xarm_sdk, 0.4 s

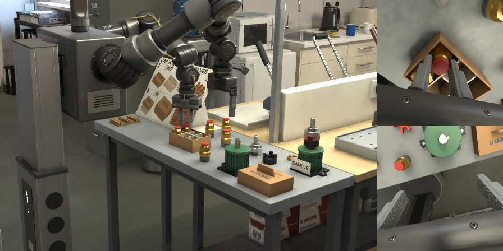R 420 -320 231, 0 0 -100, 0 -100 0, 110. L 505 23 75, 0 1 -100, 61 -79 -1, 27. Base. Camera -751 -1868 754, 53 80 -29, 83 -55 1
right.set_servo_cartesian([419.9, -319.9, 230.8, -180.0, 0.0, 0.0])
right.set_gripper_position(850)
left.set_servo_cartesian([504.8, 23.2, 75.0, -179.6, 0.0, 37.4])
left.set_gripper_position(206)
base.move(0.0, 0.0, 0.0)

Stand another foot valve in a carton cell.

right.set_servo_cartesian([419.6, -320.0, 230.9, -180.0, 0.0, 0.0])
left.set_servo_cartesian([504.9, 23.1, 74.8, -179.6, 0.0, 37.4])
left.set_gripper_position(325)
base.move(-0.1, 0.0, 0.0)
